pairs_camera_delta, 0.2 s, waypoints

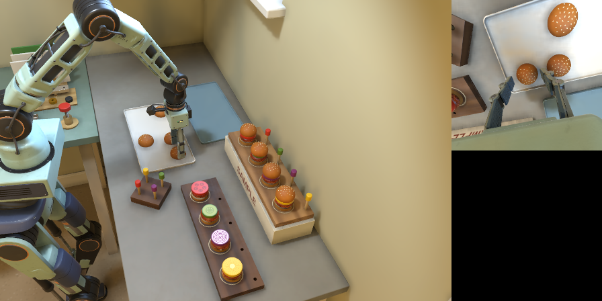R -172 -15 1460, -4 73 69, -36 -65 67, 70. Base. Camera 1044, 4 -73 -69

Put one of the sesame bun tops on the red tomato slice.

position x=+0 y=+11 z=+10 rotation rx=+0.0 ry=+0.1 rz=+0.0 | base forward=+0 left=+0 turn_left=+0.0
